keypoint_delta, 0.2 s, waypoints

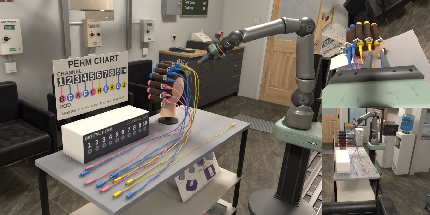R 232 277 1614, -70 65 30, 65 40 65, 22. Base. Camera 1429, 1 32 95, 100 -4 0

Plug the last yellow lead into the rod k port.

R516511491516506533525503525 B500500500
